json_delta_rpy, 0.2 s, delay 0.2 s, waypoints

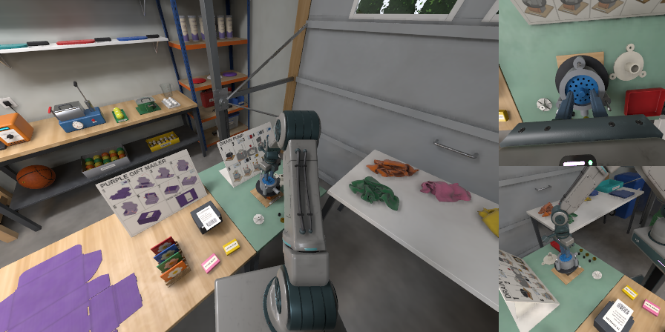R 613 -88 149, 0 0 -100, 47 -88 0, 30. Base. Camera 5 135 821, 72 -13 -68, -18 -98 0

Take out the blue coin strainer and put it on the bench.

{"arm": {"position": {"x": 0.3, "y": -0.1, "z": -17.5}, "rotation": {"roll": 0.3, "pitch": -0.6, "yaw": 0.3}}}
